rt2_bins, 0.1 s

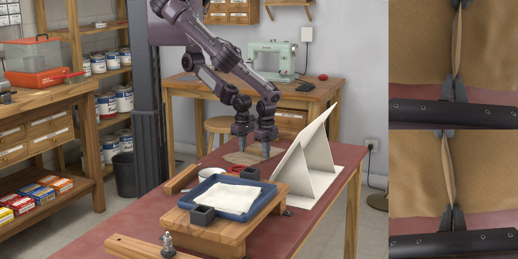R 420 -41 734, 0 0 -100, 51 86 0, 3. L 310 24 733, 0 0 -100, -52 -85 0, 3. Base. Camera 645 -2004 1476, -25 92 -30, 97 25 -4

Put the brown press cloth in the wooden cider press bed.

0 128 128 133 128 128 128 255 128 128 134 128 128 128 244 128 128 128
